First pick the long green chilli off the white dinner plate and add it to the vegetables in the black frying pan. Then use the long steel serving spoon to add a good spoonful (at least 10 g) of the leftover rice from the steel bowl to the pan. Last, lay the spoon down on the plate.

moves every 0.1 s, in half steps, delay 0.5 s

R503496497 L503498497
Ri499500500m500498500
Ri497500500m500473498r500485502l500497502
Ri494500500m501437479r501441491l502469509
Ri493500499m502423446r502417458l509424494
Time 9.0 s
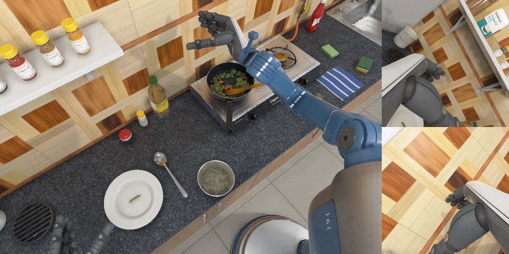C559 R494641431404509527527499596136t521485675i530648677m506649678r482650673l460647646e605726415 L408682277516500599597481485136t521515675i530352677m506351678r482350673l460353646e513740172

Rm503446439r503431425l510414454
Rm502478458r502469435l506446436
Rl501487452
Rm500499491r501500492l499502479
Ri500501500m500500493r501500497l501502491
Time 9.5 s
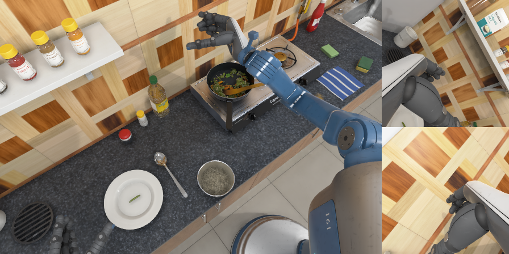C559 R494641431404509527527499596109t521484675i524647677m507584654r483588660l464608655e605726415 L408682277516500599597481485136t521515675i530352677m506351678r482350673l460353646e513740172

R497506489501498498500t500503501i500498500
R486516475502496494500t500507501i500495500l501500498
R474530460503492488500t500510501i500491500e497496503
R463542444504488485500t500511501i500491500e497492505
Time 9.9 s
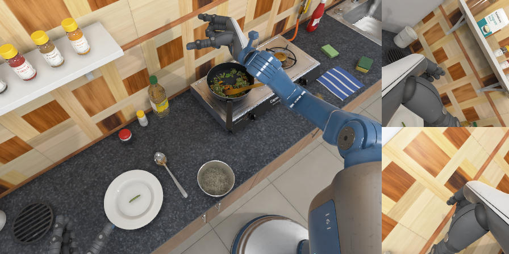C559 R494641431404509527527499596097t521484675i522643678m509562610r485557596l469555589e605726415 L408682277516500599597481485136t521515675i530352677m506351678r482350673l460353646e513740172

R458552435503486480500t499510500i499490500e490490506
R453556429504486478500t499510500i499490500e481490507
R451558427504484478500t500510500i500489500e476490506
R449558426504482478500t500510500i500490500e470492504
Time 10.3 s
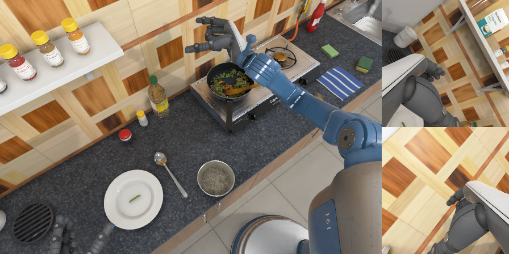C559 R491644428404512525525498597089t522490677i522639678m509562605r486557594l470555585e605726415 L408682277515500599597481485136t521515675i530352677m506351678r482350673l460353646e513740172

R449558426502482478500t500511500i500490500e463494500
R451558427502484478500t500510500i500490494e456498494
R449558426504482478500t500509499i500489487e453502491
R449558426504482478500t500509494i501490482e448506486
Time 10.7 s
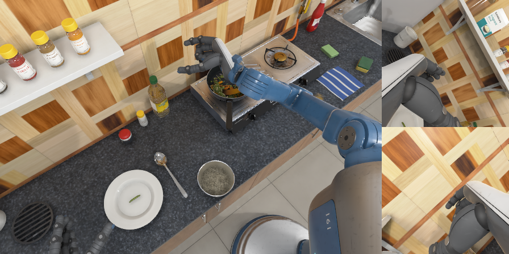C559 R481657414405525517515492598069t521503677i521625678m509562605r486557594l470555585e603724416 L408682277515500599597481485136t521515675i530352677m506351678r482350673l460353646e513740172

R449558426502482478500t501510487i502491485e445510481
R449558426502482478500t501509484i502491492e442510476
R449558426504484478500t500503491i502491497e441512474
R448558426504484478500t501503491i501494499e440512469
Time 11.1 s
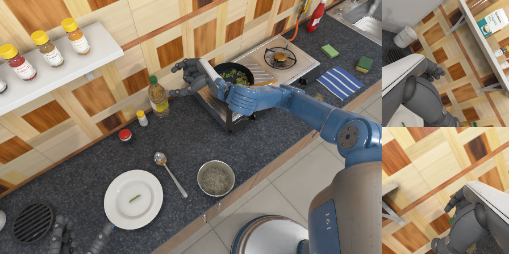C559 R470671398408539507503488599049t521516677i521610674m509562605r486557594l470555585e595723416 L408682277515500599597481485136t521515675i530352677m506351678r482350673l460353646e513740172

R448558426502482478500t501506494i500494500e439512465
R449558426502484478500t502509495i501495500e440512463
R449560426502484478500t501510498i500495500e440512461
R448560426504484478500t501508499e441510459
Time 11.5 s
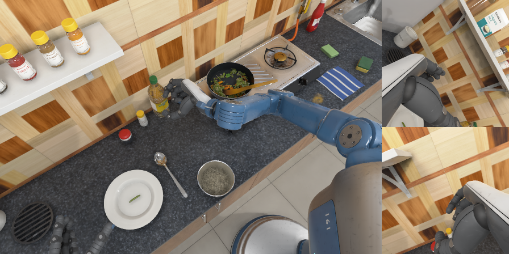C559 R458688380417556497488486598029t522529661i524596657m509562605r486557594l470555585e580726410 L408682277515500599597481485136t521515675i530352677m506351678r482350673l460353646e513740172

R447560428504484478500t501503500e441510457
R447558428501484480500t500501500i500499500e442508455
R448558426501484480500t500502500e444506454
R448560426501484480500t500499499e443504449
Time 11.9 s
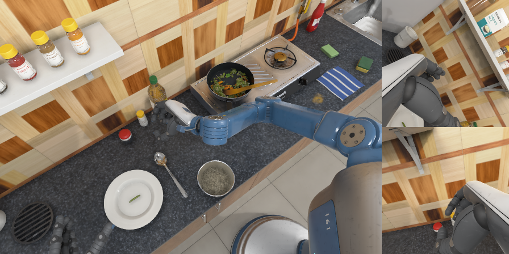C559 R448700366427567491476487596019t524536655i525591657m509562605r486557594l470555585e571728405 L408682277515500599597481485136t521515675i530352677m506351678r482350673l460353646e513740172

R447558428503484480500t501502499i501496498m500500499r500501499l501500499e444502448
R449560428503484480500t500502500i500499500m500500501r499500500l501500500e444500448
R450564431503486480500t500502500i500498499m500500501e450500447
R455570438502488484500t500502500i500501500r500500501e460504450
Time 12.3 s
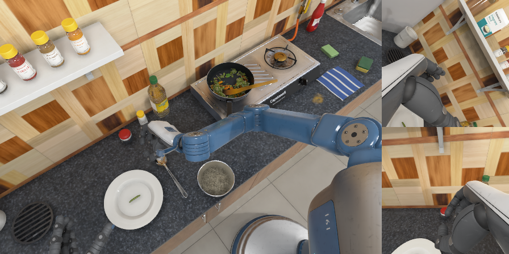C559 R437715350440579485464490593013t524541655i525589657m509562605r486557594l470555585e558730396 L408682277515500599597481485136t521515675i530352677m506351678r482350673l460353646e513740172

R462576448502490486500t500501500i500501500e473508455
R468582458501492490500e483514462
R475586468500494494500e496518468
R482590476499496496500e505522474
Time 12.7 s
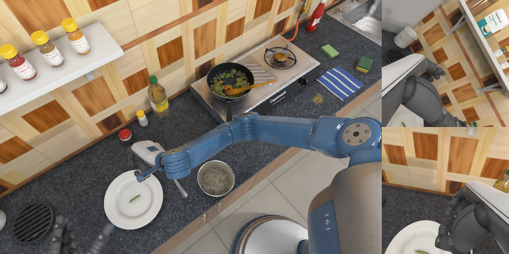C559 R426729334456588481452494587010t525544654i525588656m509561605r486557593l470555584e546730385 L408682277515500599597481485136t521515675i530352677m506351678r482350673l460353646e513740172

R487586486e512522478
R492584492e515522481
R497572497499500502500
R498554499
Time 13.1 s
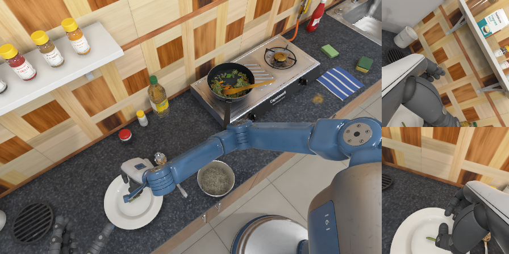C559 R418747323467592480445498584009t525545654i525589656m509561605r486557594l470555585e539732375 L408682276515500599597481485136t521515675i530352677m506351678r482350673l460353646e513740172

R499530502
hold
R502500501
hold
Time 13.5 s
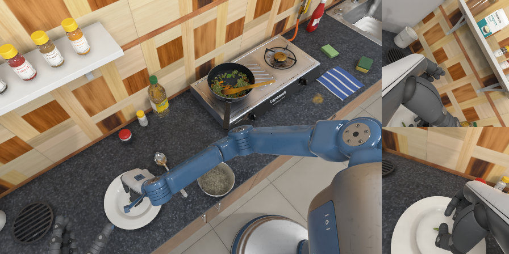C559 R415768319470593480444500583009t525545654i525589656m509561606r486557594l470555585e542737370 L408682276515500599597481485136t521515675i530352677m506351678r482350673l460353646e513740172

R502498501
hold
hold
R504494501
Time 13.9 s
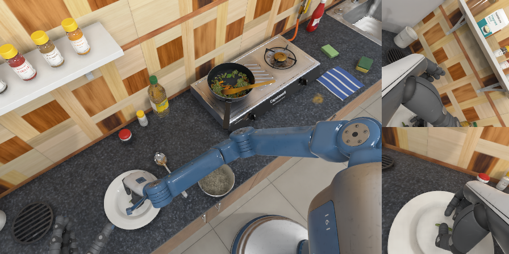C559 R415772319469593480444499583009t525545654i525589656m509561606r486557594l470555585e544738370 L408682276516500599597481485136t521515675i530352677m506351678r482350673l460353646e513740172

hold
hold
hold
R502498501
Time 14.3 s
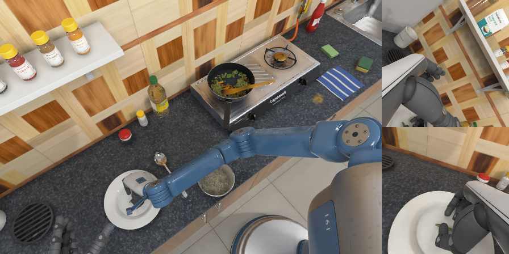C559 R415772319469593480444499583009t525545654i525589656m509561606r486557594l470555585e544739370 L408682276516500599597481485136t521515675i530352677m506351678r482350673l460353646e513740172

R502500501
R504506501
R504508499
R504510499
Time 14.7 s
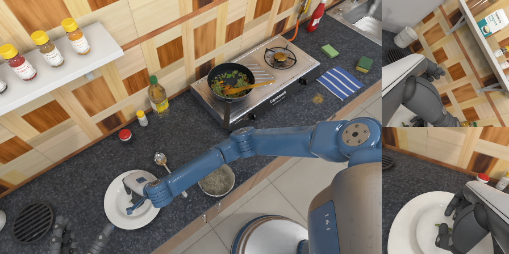C559 R415772320469593480444499583009t525545654i525589656m509561606r486557594l470555585e544739370 L408682276516500599597481485136t521515675i530352677m506351678r482350673l460353646e513740172

R504508499
R504510499
R504508501
R504510501
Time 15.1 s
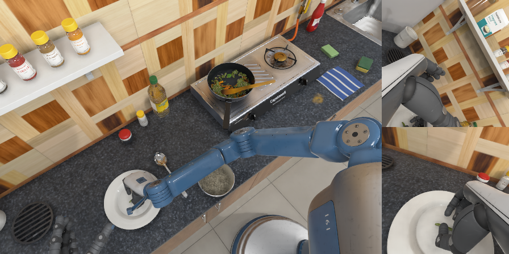C559 R415773320469593480444499583009t525545654i525589656m509561606r486557594l470555585e544739370 L408682276516500599597481485136t521515675i530352677m506351678r482350673l460353646e513740172

R504508499
R504508499
R502508499
R502510499
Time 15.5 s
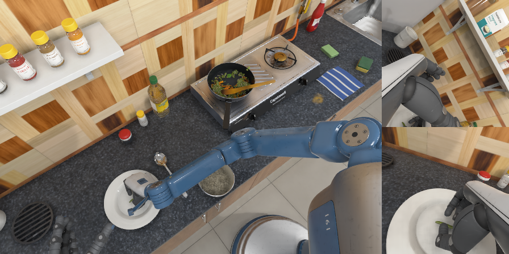C559 R416776319469593480444499583009t525545654i525589656m509561606r486557594l470555585e545740369 L408682276516500599597481485136t521515675i530352677m506351678r482350673l460353646e513740172

R502508501
R502508501
R502508501e494496500
R502510501
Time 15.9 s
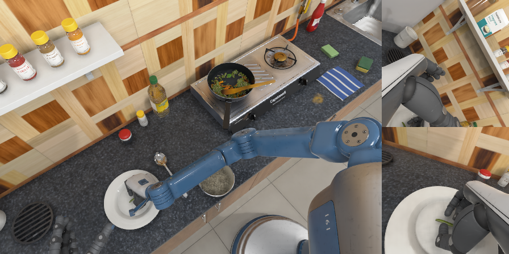C559 R416778319469593480444499583009t525545654i525589656m509561606r486557594l470555585e546740369 L408682276516500599597481485136t521515675i530352677m506351678r482350673l460353646e513740172

R502498501
hold
Rt499500501
hold
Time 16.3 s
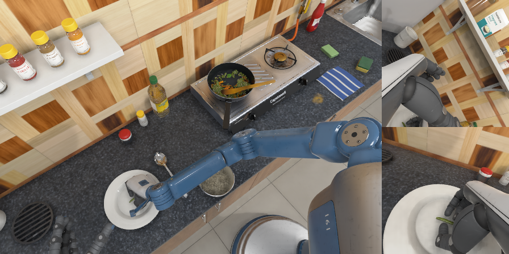C559 R416781319469593480444499583009t525545654i525589656m509561606r486557594l470555585e546741368 L408682276516500599597481485136t521515675i530352677m506351678r482350673l460353646e513740172

hold
hold
R501500502
Rt500501500i500498500
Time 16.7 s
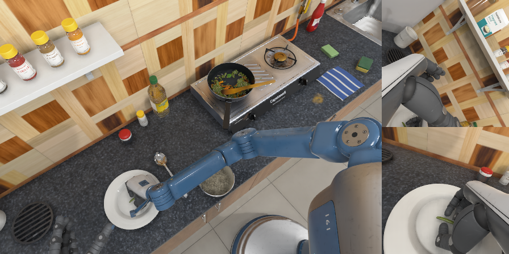C559 R416781319469593480444499583009t525545654i525589656m509561606r486557594l470555585e546741369 L408682276515500599597481485136t521515675i530352677m506351678r482350673l460353646e513740172

Rt500505500i500495500
hold
Ri501495500
Rt500502500i501495500
Rt499502500i500495500
Rt499502500i500495500
Rt499503500i500495500
Rt500503500i501495500
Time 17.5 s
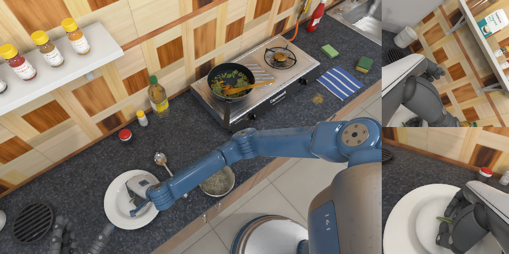C559 R416781319469593480444500583002t525549654i525585657m509561605r486557594l470555585e546741369 L408682276516500599597481485136t521515675i530352677m506351678r482350673l460353646e513740172

Rt500504501i501495500
Rt500499500i500499499
Rt500501499i500498498m500501498r500500498l500500499
Rt500503498i500497497m500499495r500500496l500500496
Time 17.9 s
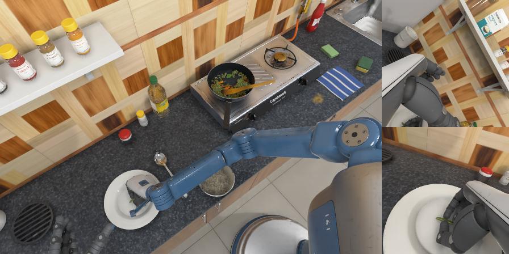C559 R416781319469593480444499583000t525551654i526580657m509561605r486557594l470555585e546741369 L408682276516500599597481485136t521515675i530352677m506351678r482350673l460353646e513740172

R502494501m500500495r500500496l501500496
R502484501m500500495r500500496l501501496
R502474501i500497499m500500495r500500496l501501496
R502466499t500502499i500498500m500500496r500500496
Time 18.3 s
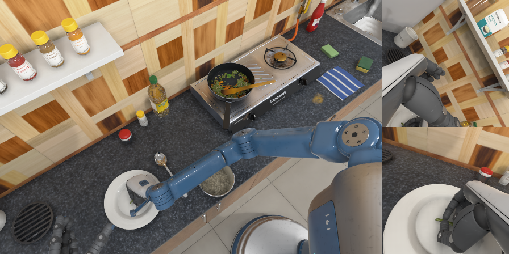C559 R416780319469593480444499583000t525553655i527576658m509561605r486557594l470555585e546741369 L408682276516500599597481485136t521515675i530352677m506351678r482350673l460353646e513740172

R502458499m500501497r499501497l500501498
R502456501m500501499r499502498
R502472501t501502499
hold
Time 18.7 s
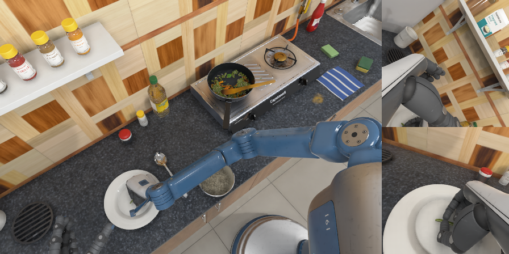C559 R416780319469593480444499583000t524553654i526576656m509562600r486557590l470556581e546741369 L408682276516500599597481485136t521515675i530352677m506351678r482350673l460353646e513740172

hold
hold
hold
R502492501 L504492501
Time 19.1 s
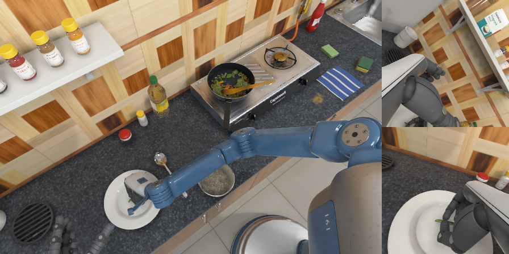C559 R416771319468593480444499583000t524553654i526576657m509562596r486558585l470557577e544739370 L408682276516500599597481485136t521515675i530352677m506351678r482350673l460353646e513740172

R502484501e497486497 L504484501e497486505
R502476501e497474497 L502476501e497474503
R502468501e497466497 L502468499e497466503
R504462501e497462497 L504462499e497462503
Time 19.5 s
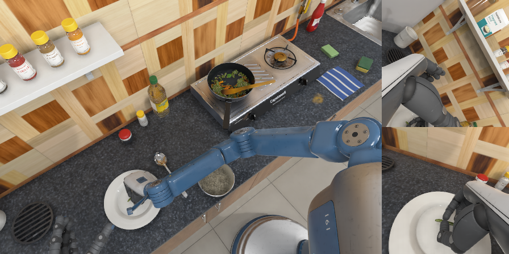C559 R416771319469593480444499583000t525553654i526576657m509562596r486558585l470557577e544739370 L408682276516500599597481485136t521515675i530352677m506351678r482350673l460353646e513740172

R504452501e495458497 L504452501e495456505
R502446501e493456496 L504446501e491452504
R502450501e493456496 L502448501e491454504
R502456501e495458497 L502456501e495456505
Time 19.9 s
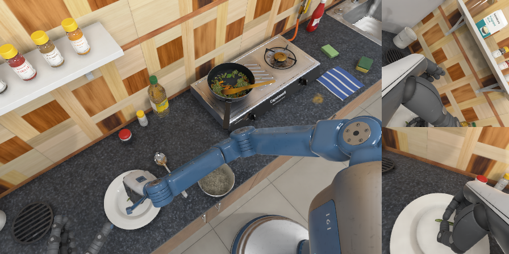C559 R416768319469593480444499583000t525553654i526576657m509562596r486558585l470557577e544736370 L408679277515499599597481485136t521515675i530352677m506351678r482350673l460353646e513738172

R502458501e495458495 L502460501e497458505
R502458499e495458495 L504458501e497458505
R502456499e495456497 L504456501e495456505
R502458501e495456497 L504458501e497456505
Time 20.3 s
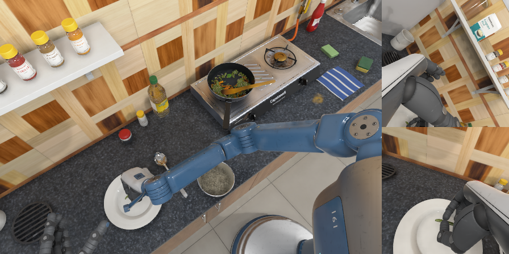C559 R416758319469593480444499583000t525553654i526576657m509562596r486558585l470557577e544728370 L408670276516499599597481485136t521515675i530352677m506351678r482350673l460353646e512729172

R502456501e495456497 L502456499e497456505
R502458501e497458495 L502458499e497456505
R502456501e495456497 L504456501e495456505
R502456501e495458497 L504456501e495456505
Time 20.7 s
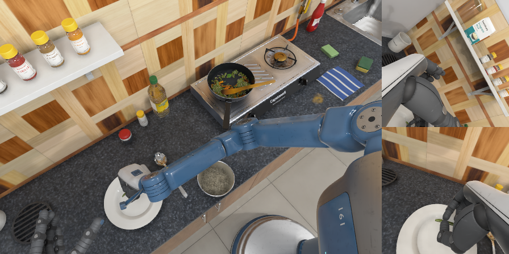C559 R416749319469593480444499583000t525553654i526576657m509562596r486558585l470557577e544719370 L408661276516500599597481485136t521515675i530352677m506351678r482350673l460353646e512720172

R502458501e495458497 L504458501e495458505
R504456501e495458497 L502456501e495456505
R504456501e495458497 L502456501e495456505
R502460501e495458495 L504458501e497458505
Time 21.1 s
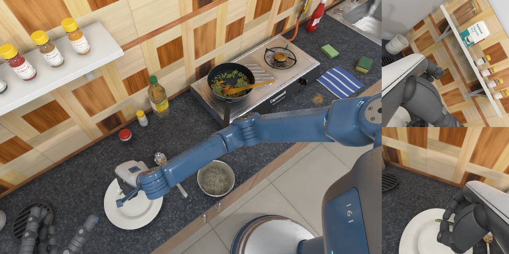C559 R416740319469593480444499583000t525553654i526576657m509562596r486558585l470557577e544710370 L408652276516500599597481485136t521515675i530352677m506351678r482350673l460353646e512711172

R502460501e495458495 L504458501e497458505
R502456501e495458497 L504456501e495456505
R502456501e495458497 L504458499e495458505
R504458501e495458495 L504460499e497458505
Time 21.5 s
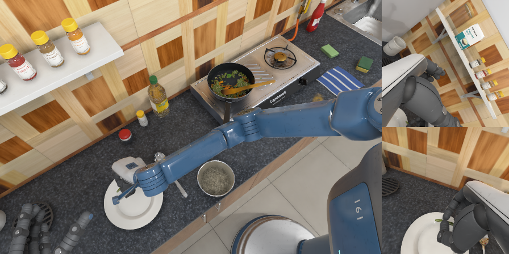C559 R416730319469593480444499583000t525553654i526576657m509562596r486558585l470557577e544698370 L408641276516500599597481485136t521515675i530352677m506351678r482350673l460353646e512700172

R504456499e495456495 L502456501e494456507
R502456499e495456497 L502454501e494454507
R502458501e495456497 L504456501e495456505
R502458501e495458497 L504458501e495456505
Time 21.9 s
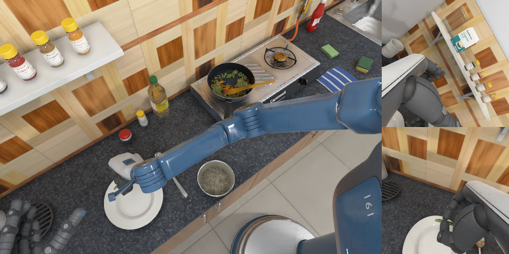C559 R416722319469593480444499583000t525553654i526576657m509562596r486558585l470557577e544692370 L408634277515500599597481485136t521515675i530352677m506351678r482350673l460353646e512693172

R502456501e495458497 L504458501e495456505
R502458501e495458495 L504458501e497456505
R504464501e497458495 L504462499e498458506
R504472501e497462495 L504470499e500464506
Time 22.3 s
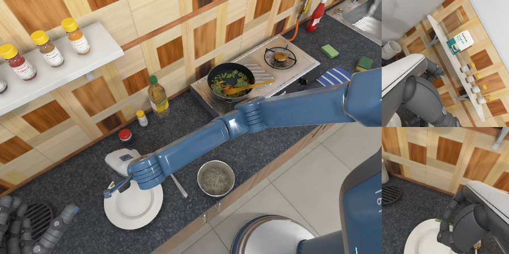C559 R416713319469593480444499583000t525553654i526576657m509562596r486558585l470557577e544683370 L408625276516500599597481485136t521515675i530352677m506351678r482350673l460353646e512684172

R504480501e495476497 L502480501e497476505
Re495488497 Le494488507
R502496501 L502496501
hold
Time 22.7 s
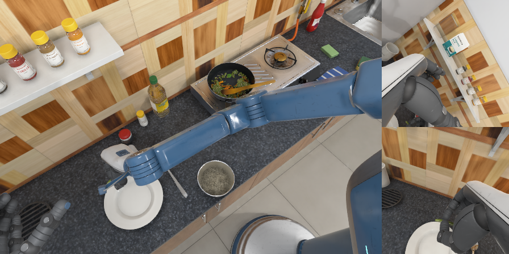C559 R416705319469593480444499583000t525553654i526576657m509562596r486558585l470557577e544674370 L408616277516500599597481485136t521515675i530352677m506351678r482350673l460353646e512675172

hold
hold
R516496517500504500500
R532498536498508499500
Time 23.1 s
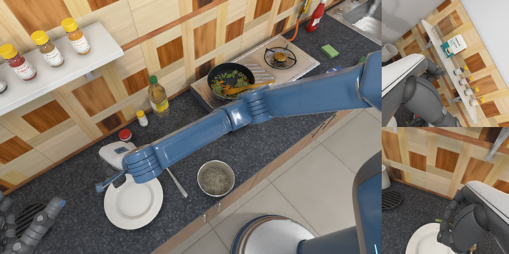C559 R416701319469593480444499583000t525553654i526576657m509562596r486558585l470557577e544669370 L408612276516500599597481485136t521515675i530352677m506351678r482350673l460353646e513670172

R549498557498514501500
R561500572498518501500
R568502585500520500500t500503499i501497499m500500501e551506543
R570502587500522500500t500504499m499500500e552502545
